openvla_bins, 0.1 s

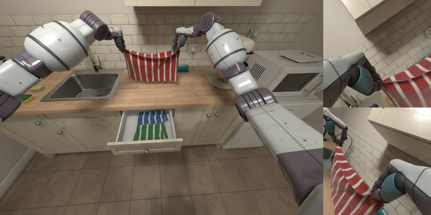R 97 -411 744, -30 41 86, -59 -79 17, 0, tips 21 47 154, 30 64 155, 6 62 155. L -262 -393 720, 2 33 95, -5 94 -32, 0, tips 19 -49 153, 30 -64 155, 6 -58 153. Base. Head -5 45. Camera 1447, 0 -71 -71

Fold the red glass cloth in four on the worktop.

127 123 137 130 128 130 0 128 128 128 128 128 128 128 128 128 127 122 136 132 127 127 0 128 128 128 128 128 128 128 128 128 128 128 128 128 128
